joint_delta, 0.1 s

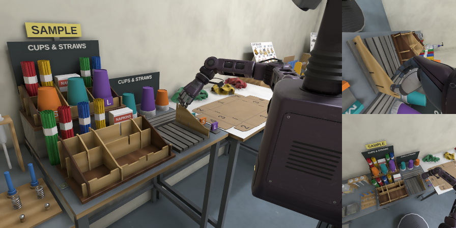R joints 104 83 -106 84 123 -65 -100, 469 -420 109, 41 -14 -90, 11 99 -10, 26, tips 13 20 105, 18 58 105, 3 59 105, -11 59 102, -23 61 91. Torso joints 569. Base. Camera 116 448 452, 41 -82 -39, -88 -47 5

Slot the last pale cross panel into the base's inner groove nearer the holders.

R494499498500502508492497t500503500i500498500m500498500r500498500l500498500 B500500500
